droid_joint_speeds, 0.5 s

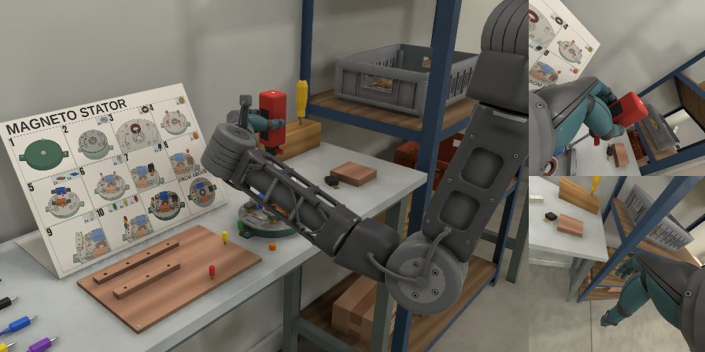R joints 82 30 -107 131 35 -89 107, 383 -31 109, 0 0 -100, 100 0 0, 86, tips 15 -4 125, 24 97 125, 6 98 125, -10 40 66. L joints -5 16 46 105 90 -71 25, 467 454 213, 45 -89 -11, -89 -45 6, 36, tips 11 -23 123, 21 -73 126, 4 -75 127, -12 -76 122. Torso joints 407. Base. Camera -473 733 529, 88 -25 -41, -27 -96 1

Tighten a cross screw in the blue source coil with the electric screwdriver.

[0.00, 0.00, 0.00, 0.00, 0.00, 0.00, 0.00, 0.10, 0.000, 0.000, 0.000, 0.000, 0.000, 0.000, 0.000, 0.000, 0.000, 0.000, 0.000, 0.000, -0.01, -0.01, 0.00, -0.01, 0.00, 0.00, -0.02, 0.79, 0.004, -0.017, -0.016, -0.001, 0.008, -0.005, 0.000, 0.005, -0.002, 0.000, 0.002, 0.000, 0.000, 0.000, 0.000, 0.000]
